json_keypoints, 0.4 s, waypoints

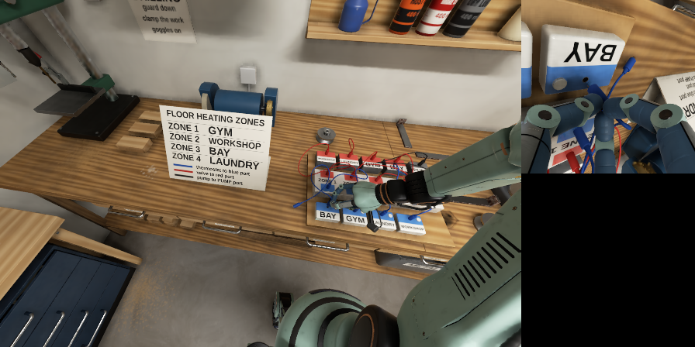R 361 6 100, 19 60 -78, 22 74 63, 2, tips 0 -15 148, 7 0 142, -6 -1 141. Base. Camera 41 219 675, 57 7 -82, 13 -99 0
{"arm": {"points": [338.2, -66.0, 192.7, 358.2, -2.0, 92.6, 363.1, 14.7, 106.8], "thumb": [0.0, -14.5, 148.4], "index": [6.9, -0.3, 142.2], "middle": [-6.2, -0.6, 141.4]}, "base": [0.0, 0.0, 0.000]}

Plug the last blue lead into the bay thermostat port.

{"arm": {"points": [337.5, -66.8, 181.9, 358.0, -2.8, 81.7, 363.4, 15.6, 97.6], "thumb": [0.0, -11.7, 147.3], "index": [-8.9, -4.0, 131.4], "middle": [8.2, -4.9, 131.4]}, "base": [-0.1, 0.1, 0.000]}
